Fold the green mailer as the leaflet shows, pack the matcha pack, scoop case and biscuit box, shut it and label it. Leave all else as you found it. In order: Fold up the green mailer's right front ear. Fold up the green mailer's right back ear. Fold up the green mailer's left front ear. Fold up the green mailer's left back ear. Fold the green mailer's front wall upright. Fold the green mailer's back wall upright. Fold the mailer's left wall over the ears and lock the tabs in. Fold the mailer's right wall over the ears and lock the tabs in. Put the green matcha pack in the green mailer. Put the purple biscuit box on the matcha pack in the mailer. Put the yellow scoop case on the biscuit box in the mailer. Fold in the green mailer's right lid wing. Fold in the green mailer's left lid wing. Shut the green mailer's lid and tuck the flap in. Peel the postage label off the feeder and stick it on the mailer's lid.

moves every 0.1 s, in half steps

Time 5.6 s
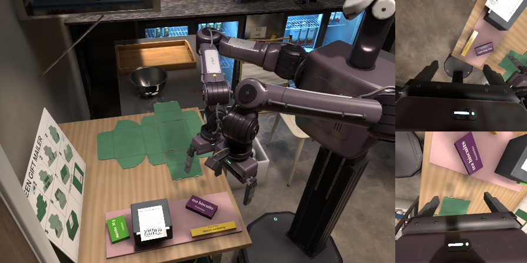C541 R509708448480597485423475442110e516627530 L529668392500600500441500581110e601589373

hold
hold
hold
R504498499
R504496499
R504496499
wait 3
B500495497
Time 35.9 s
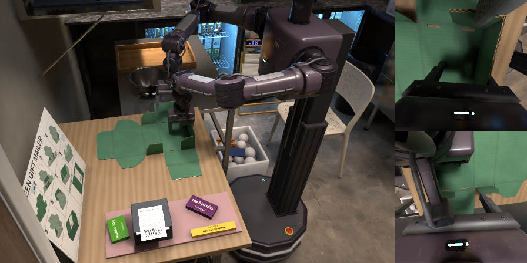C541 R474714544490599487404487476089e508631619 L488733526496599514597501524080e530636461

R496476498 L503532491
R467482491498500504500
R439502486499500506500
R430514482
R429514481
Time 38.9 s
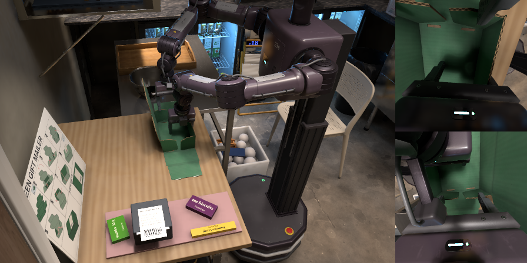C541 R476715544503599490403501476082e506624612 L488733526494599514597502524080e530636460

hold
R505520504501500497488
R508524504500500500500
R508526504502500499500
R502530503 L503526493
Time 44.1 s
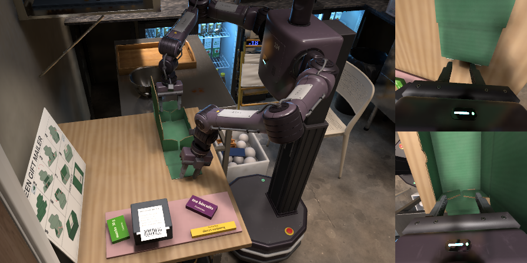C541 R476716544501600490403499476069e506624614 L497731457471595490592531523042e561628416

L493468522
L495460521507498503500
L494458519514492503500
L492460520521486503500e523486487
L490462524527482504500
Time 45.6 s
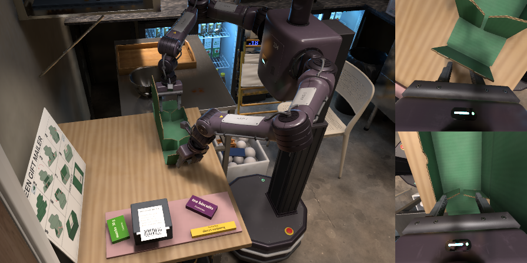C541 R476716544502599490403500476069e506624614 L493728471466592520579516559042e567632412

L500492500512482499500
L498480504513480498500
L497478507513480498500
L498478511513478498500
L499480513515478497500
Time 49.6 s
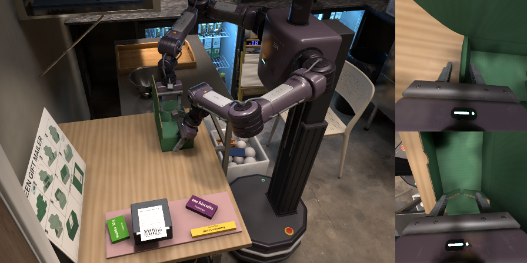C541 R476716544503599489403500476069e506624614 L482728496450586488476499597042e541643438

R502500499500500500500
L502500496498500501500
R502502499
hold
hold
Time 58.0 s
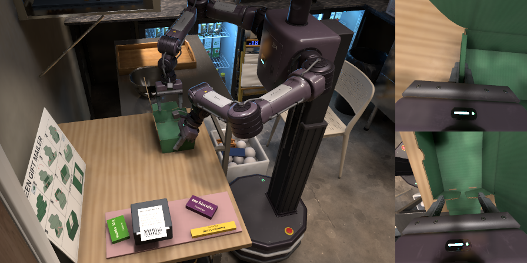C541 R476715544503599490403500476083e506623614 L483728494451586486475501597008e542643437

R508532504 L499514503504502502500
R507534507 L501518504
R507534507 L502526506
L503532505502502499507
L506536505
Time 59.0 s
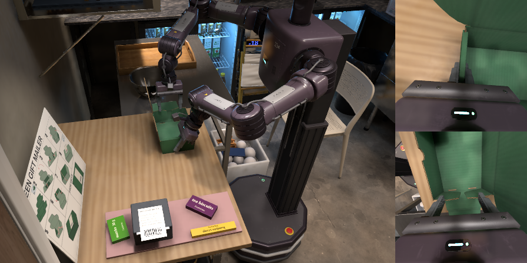C541 R476716544502599489403499476082e506624614 L484731495452587488475500597009e542645437

L501524504
L501522504
hold
hold
R507534507501500497490
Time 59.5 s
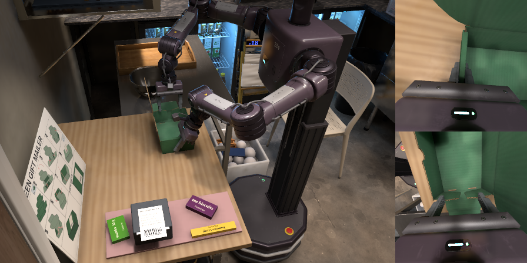C541 R476716544502599489403499476082e506624614 L484731495452587488476500597009e542645437

hold
hold
hold
R507530507
hold
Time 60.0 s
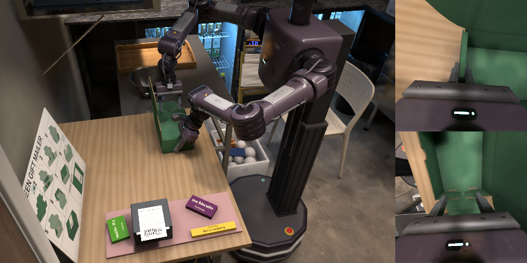C541 R476716544503599489403500476070e506625614 L484731495452587488476500597009e542645437

hold
R507500507500500500472
R505476511501500502500
R494472523503500515500
R489486541506500527500
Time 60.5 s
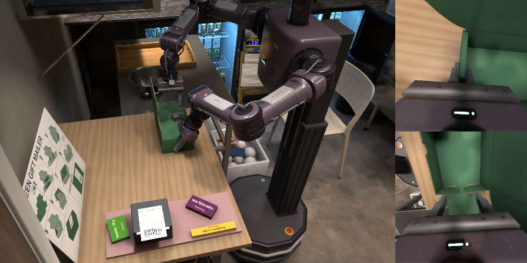C541 R476712548496600491403494476070e507623617 L484731495451587488476500597009e542645437

R487498552509502530500
R485502556506502527500
R483510564502500521500e529496550
R481518576499500513500e537502557
R480520581498500511500
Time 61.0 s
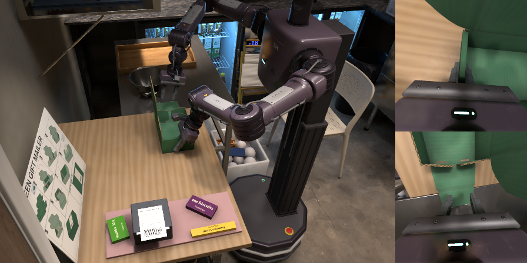C541 R471715566476597494406475477042e515622631 L484731495451587489477500597009e542645436

R481524583498500508500
R481530578498500508500
R479538572498500508500
R480554560
R482562544
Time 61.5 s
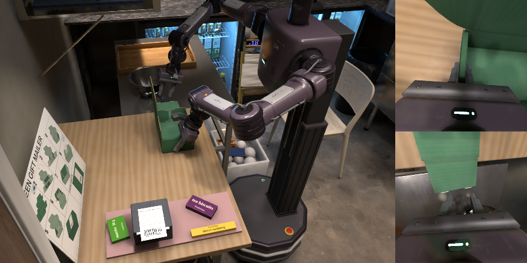C541 R466726585470595493408470477042e526628644 L484731495451587489477500597009e542645436

R489542522
hold
hold
R502498499
hold
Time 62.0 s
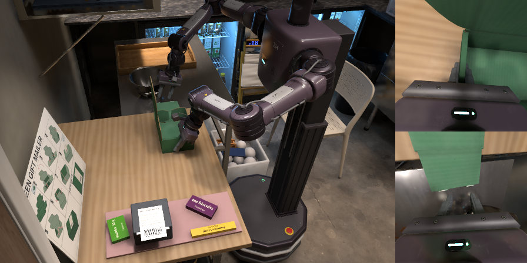C541 R465729587470595493408469477042e527630644 L484731495451587489477500597009e542645436

R500502493500502500500
R501506487
R502510489500502500500
R502512492
R503510486e485498488
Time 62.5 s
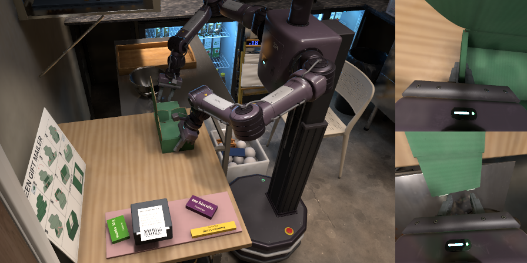C541 R465732585470595493407469478042e525630643 L484731495451587489477500597009e542645436

R505504479
R504498478
R505496475
R505486475
R506476477
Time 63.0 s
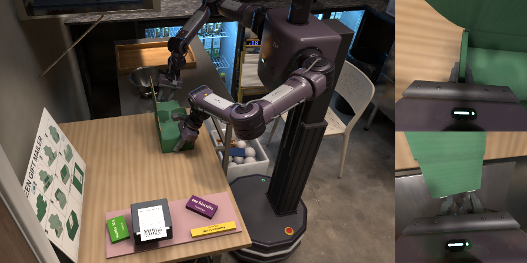C541 R465731584470595496407469478042e523630641 L484731495452587489477500597009e543645436

R506466474
R505462472492502498500
R505462472485508496500
R504462471477514491500
R505464468472518490500
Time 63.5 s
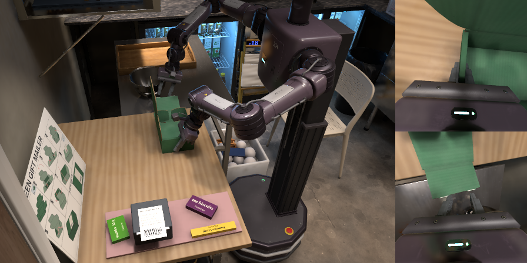C541 R466720580473596488405472486042e525627643 L484731495452587488476500597009e543645436

R505468465472520490500
R506474462472520490500
R506480462473520489500
R506496459473520489500
R508514458476520490500
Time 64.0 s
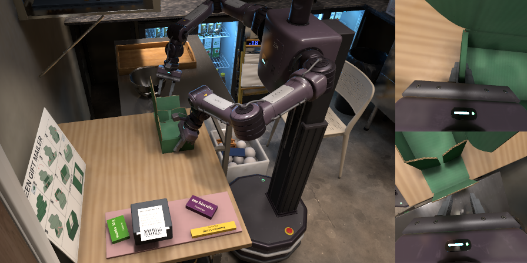C541 R468716571479593470402481510042e528628646 L484731495452587489476500597009e543645436

R506542477486512493500e494512495
R502560492e489512488
R500554500
R499536503498502501500
R501514502495510496500
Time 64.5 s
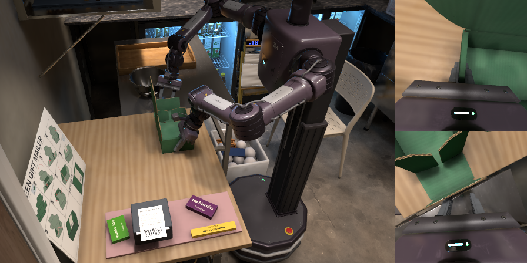C541 R468728570479592466403484516042e526632644 L484731495452587488476500597009e542645436

R502494499491518494500
R501482494490520492500
R502478492487522492500
R501478487487522492500
R500478486490522492500
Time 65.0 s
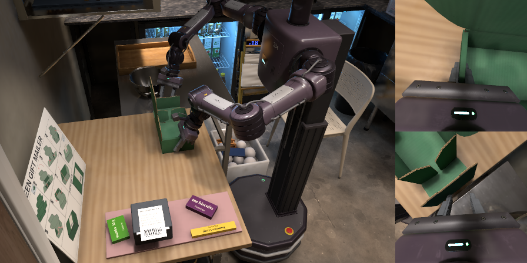C541 R469723569480590461407494536042e529632647 L484731495452587488476500597009e542645437

R502476482490522492500
R501476477487522492500
R503480476487522492500
R502482474488522493500
R502486474488524493500
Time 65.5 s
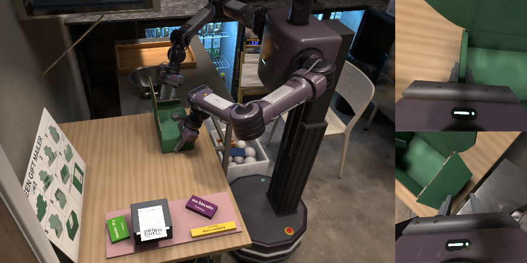C541 R470718564478587456416506554042e530632648 L484731495452587488475500597009e542645437

R503488476487524492500
R504486478487522492500
R504486478490522492500
R505488475490522492500
R504492473487522492500
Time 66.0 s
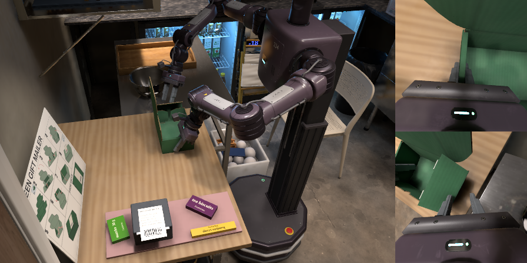C541 R472715558476584451430519568042e531633648 L484731495452587488475500597009e542645437

R504494473488524493500
R504496473490524492500e496500498
R504498473490522492500e492496496
R505500472490522492500 Le502506499
R505502472490524492500
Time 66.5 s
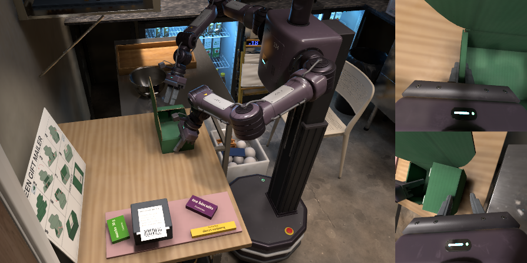C541 R474714551472581448447533578043e531633648 L484731495452587488475500597009e542645437

R505504472490524492500
R506506474490524492500
R506508477490520492500
R505508479494512495500
hold
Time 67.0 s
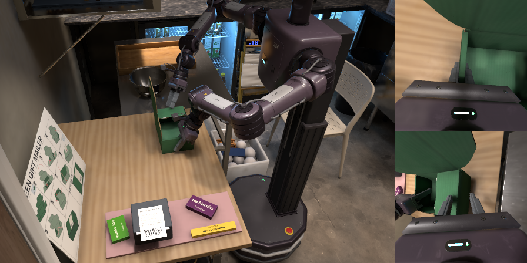C541 R475714546468578446463542583042e529635647 L484731495452587488475500597009e542645437

R503504493
hold
R502504496
R499506484508500504500
R497510471516502506500
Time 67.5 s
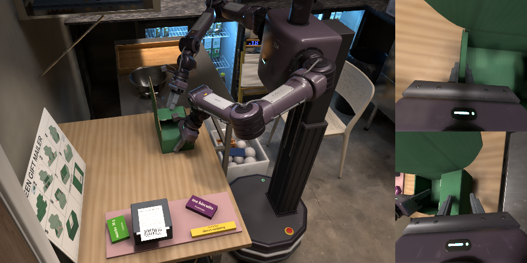C541 R475715544467579449463539584042e528635645 L484731495452587488476500597009e542645437

R494518473522506507500
R492526484523510509500
R492532496524512508500
R493532500524510508500
R491532501524510510500
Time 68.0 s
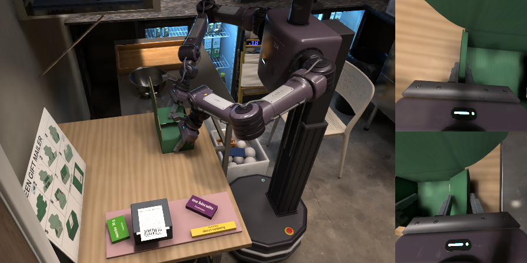C541 R473722541457585470468517593043e517637633 L484731495452587488476500597009e542645437

R489532505524512510500
R487528509523512509500
R486522512520510508500
R491512508512506504500
R496506505506502501500
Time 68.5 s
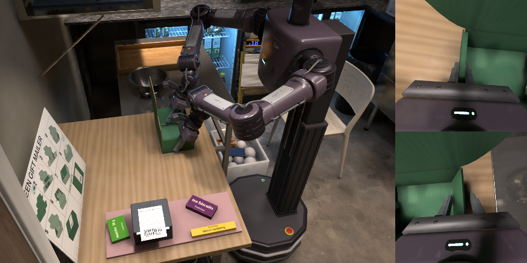C541 R471728542450586487475501597043e510639622 L484731495452587489476499597009e542645437

hold
hold
hold
hold
R499502506500500500460 L502520503499502506490
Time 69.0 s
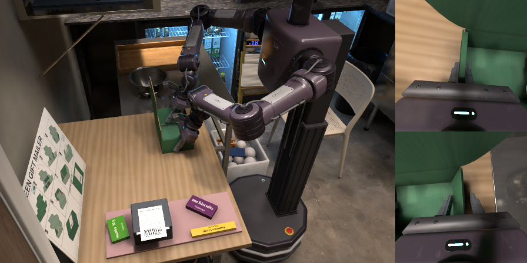C541 R471728542450586487475500597043e510639622 L484731495452587489476499597009e542645437

R497502507500500500460
R497502507502500499460
R497502507
R496500508501502502462
hold
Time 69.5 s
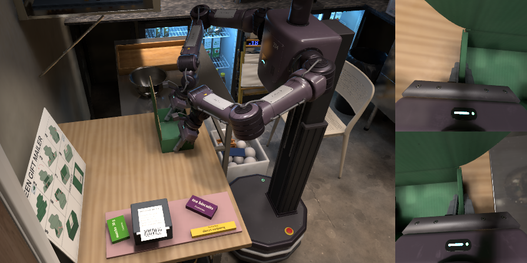C541 R470728544450586488476500597009e510639622 L483731495452587489476499597009e542645437

R498496501
hold
R501498497
hold
hold
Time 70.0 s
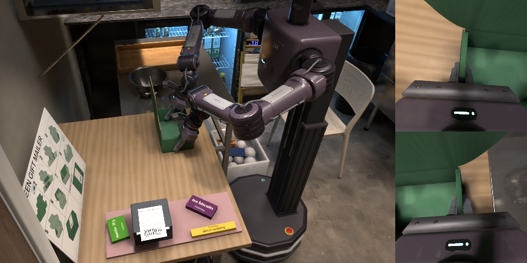C541 R470728544450586488476499597008e510639622 L483731495452587489476499597009e542645437

hold
hold
R499500496
hold
hold
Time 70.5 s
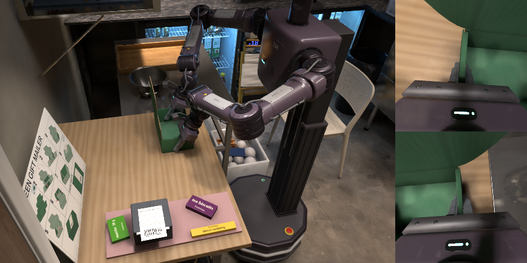C541 R470728544450586488476499597008e510639622 L483731495452587489476499597009e542645437

R503508493497498499507 L504520499499502506507
R505516494
R508522494e498506494
R509530496e499508496
R511534495499498498507
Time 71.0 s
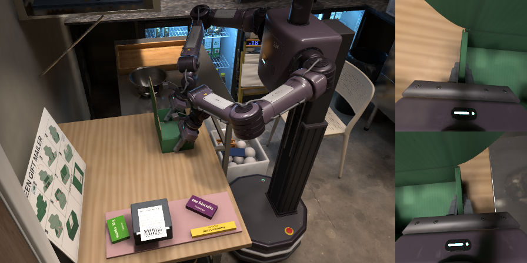C541 R470730543449585488476500597009e510639622 L483731495452587488476500597009e542645437

R512536497
R512538497
R512538497
hold
hold
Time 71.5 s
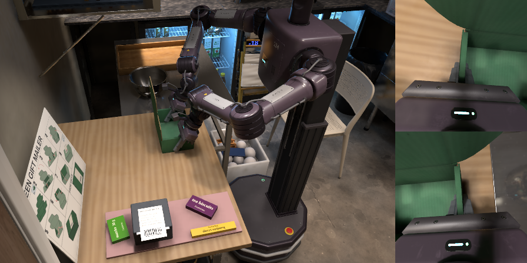C541 R470731544451587488476500597010e510640621 L483731495452587488476499597009e542645437

R509528496
R508522494
hold
hold
R499500498500500500500 L499500498500500500500
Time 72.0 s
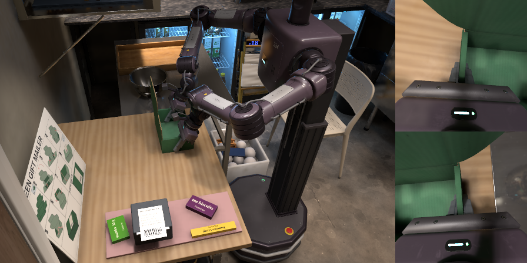C541 R471731544452587488476500597010e510640621 L483731495452587488476500597009e542645437

hold
L500500500499500503507
hold
hold
hold
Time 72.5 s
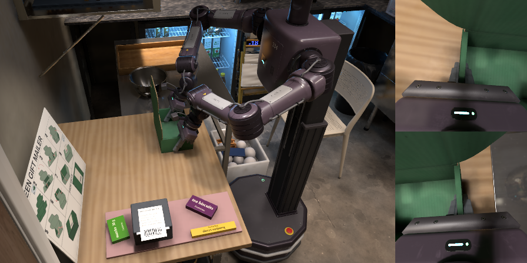C541 R470731543452587488475500597009e510640622 L483731495452587488475500597009e542645437

hold
R502498499500500500500 L502498499
hold
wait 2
R503500501500500500515 L503500501500500500515
hold
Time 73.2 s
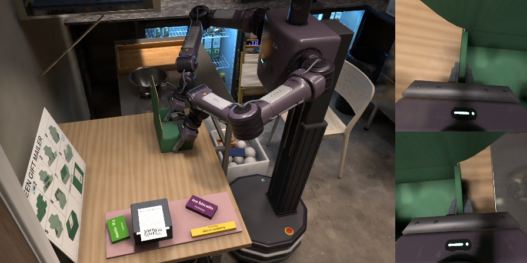C541 R470730543452587488475500597009e510640622 L483730495452587488476500597009e542645437

hold
hold
hold
hold
hold
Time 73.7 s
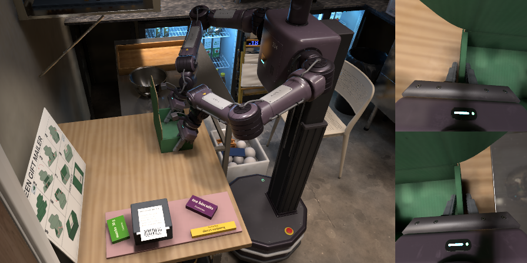C541 R470730543452587488475500597024e510640622 L483730495452587488476500597024e542645437

hold
hold
hold
R508486497499500506500 L506486501499502506540
R512468497497500507500 L508468502499502506540
R509450499 L506450498499500503540
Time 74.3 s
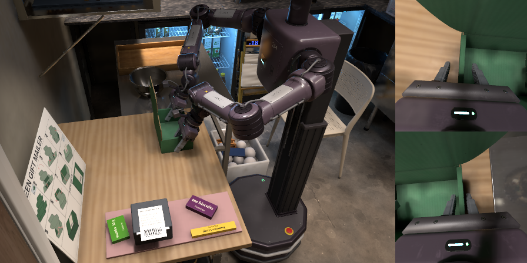C541 R471726543450586487475501597024e510639623 L484726495450586489477499597060e542644436

R504438502 L504438499501500502540
R502424506e501466509 L507426496500500500538e498464494
R501420516e507460517 L509420484499498498500e499458488
R510442537 L516440453501496497500e522454465
R519470557 L527466422501494494500e544454444
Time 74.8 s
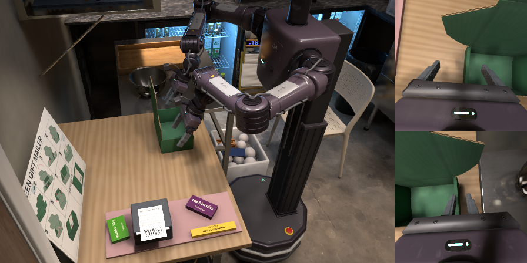C541 R472709549450586486475501597024e513631629 L486708488451586488475499597102e545634431

R524482564 L530478409503494493500e559470433
R523486566 L532480408503496493500e569484434
R523486566 L528482409502496492500
R520486561 L516482409502494492500
R513492537 L492490416503494493500
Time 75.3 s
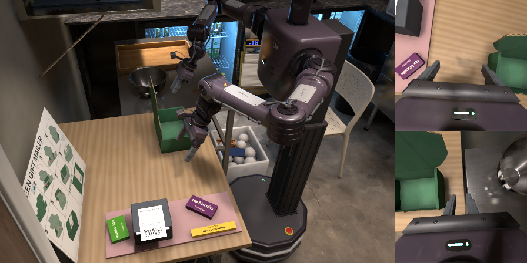C541 R478705567450586487475501597024e529630646 L492703463458590488470499595102e563628415

L468498420503496493500
R500500500 L449502421503496493500
L446502428501496494500
L469500458
L494498487
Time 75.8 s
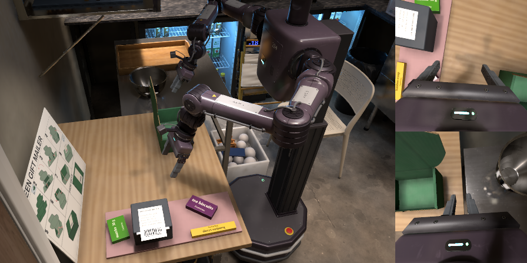C541 R478705567450586487475501597024e530630647 L481704447463592489468499595102e567629413

hold
hold
hold
hold
R500500500 L500500500
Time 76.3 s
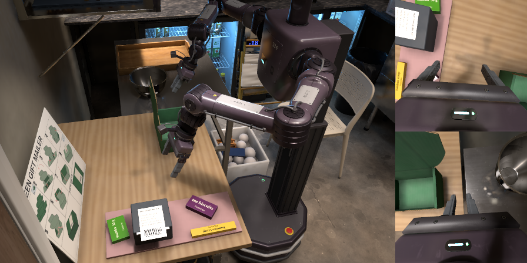C541 R478705567450586487475501597024e530630647 L481704447462592488467499595102e567629413

R501500502 L500500500
hold
hold
hold
R502500499500498500500 L504498499
R501498494 L507498496500498500500 B500500497
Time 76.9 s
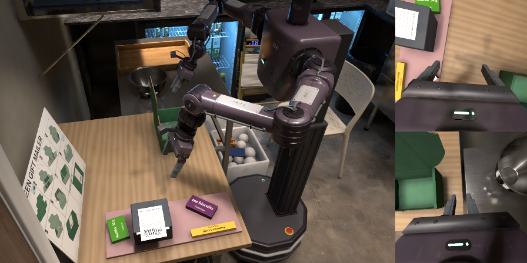C541 R478705567450586486475501597024e530630648 L481704447462592488468499595102e567629413

R502498492500498500500 L510498490 B501501494
R500498486500496500500 L515498487500496500500 B501501491
R499500481500494500500 L520500484500494500500e513496494 B502501488
R500498478500494500500 L524500479500494500500e515494490 B502502486
R499498477500494500500 L528498476500494500500 B502502484
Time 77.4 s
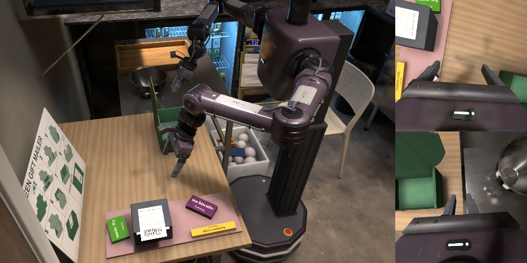C541 R478705567451586486475501597024e531630647 L481704447463592488467499594102e566628411

R499498470500492500500 L531500471500492500500 B502502482
R500498468500492500500 L533498470500492500500 B503502480
R498498468500492500500 L533498470500492500500 B503503478
R498498468498492501500 L535500469500492500500 B503503478
R499498467498492501500 L535500469500490500500 B503502478
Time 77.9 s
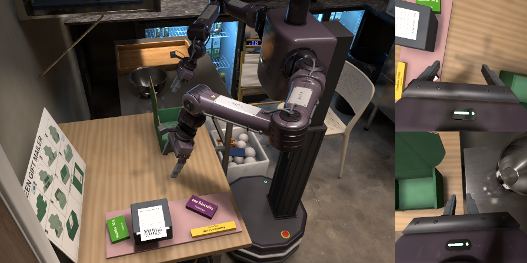C541 R478705567450586486475501597024e533630647 L481704446462592488467499595102e564629408

R499498467500490500500 L536498468500490500500 B503502478
R499500470500490500500 L536498471500492500500 B503503478
R499500470500492500500 L534498472500492500500 B503503479
R499498470500492500500 L530498473500492500500 B503502481
R498498475500494500500 L526500475500494500500 B502502483
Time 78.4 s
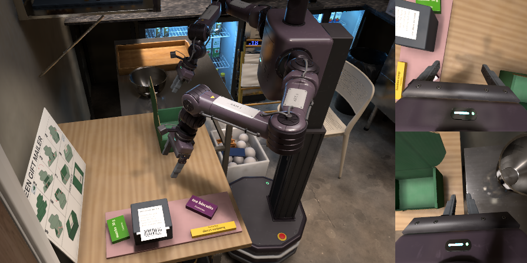C541 R478705567451586486474501597024e534630646 L481704446462592488467499594102e562629406

R498498479500494500500e481496486 L524498479500494500500 B502502485
R500498483e484494487 L522498483500494500500 B502501487
R503498486500496500500e487500492 L518498488 B501501490
R502500492e491500494 L513500494500498500500 B501501493
R502500496500498500500 L508498497500498500500 B501500496
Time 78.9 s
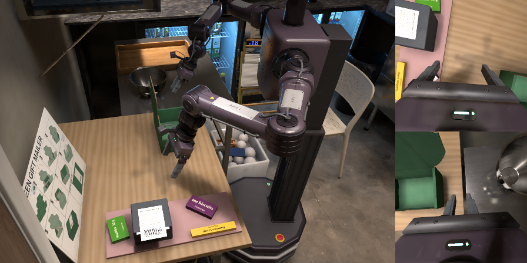C541 R478705567451586487475501597024e535630646 L481704446462592489468499595102e561630405

R501498497 L503498498
hold
hold
hold
R505498504 L478498471501498497500
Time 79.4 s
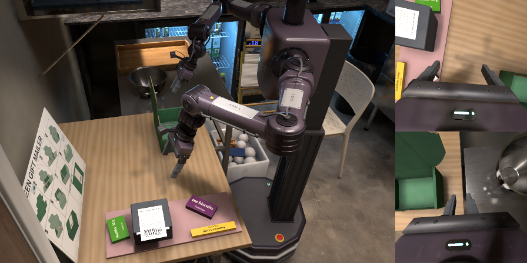C541 R478705567451586487475501597024e535630646 L481704446463592488467499594102e561629406

R506496505501500502500 L454498439499496496500
L443498427501496494500
R503498501 L442500426501496494500
L442500426501496494500
L443500427501496494500
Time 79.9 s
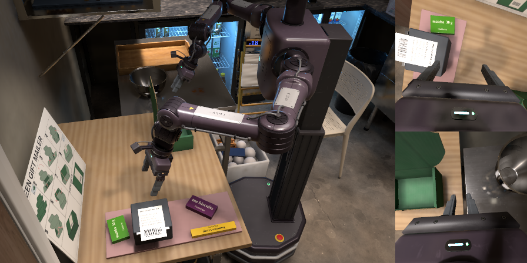C541 R478705567450586487475500597024e536630646 L464704425469594488463499593102e556629408

L443500427501496494500
L443502427501496494500e443496529
L444504429501496494500e438496537
L446508431502496496500e433498543
L453528435501496497500
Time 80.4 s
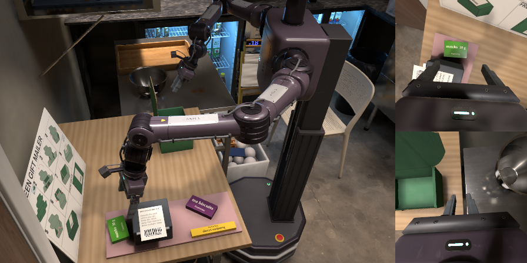C541 R478705567450586487475500597024e536630646 L448707405475596490460499592102e541629416

L463542443
L481542465
L495530489
L504514502
hold
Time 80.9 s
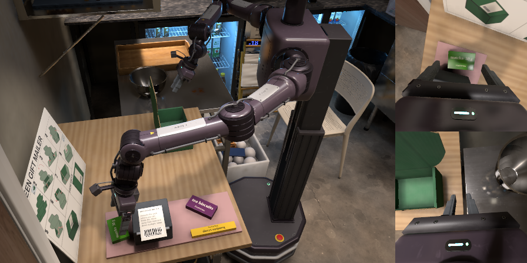C541 R478705567450586487475500597024e536629646 L444716399475596489459500591102e533633423

hold
hold
hold
hold
R504498502 L505496504
